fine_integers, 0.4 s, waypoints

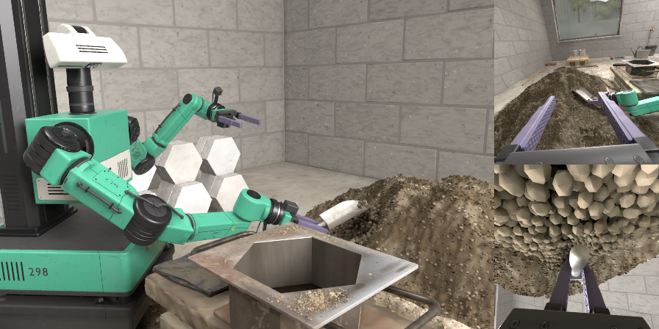R 676 73 204, 86 31 -40, -27 95 15, 17. L 454 340 473, 77 -61 -17, -62 -79 0, 80. Camera 580 -1072 633, -9 97 -21, 100 9 -3
67640,7274,20424,-1754,19931,3304,1705,45391,33984,47276,20115,-6940,16882,8000

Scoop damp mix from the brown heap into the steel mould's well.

64948,6941,24471,-1765,17712,3378,0,45317,34009,47266,20048,-7050,16827,8000
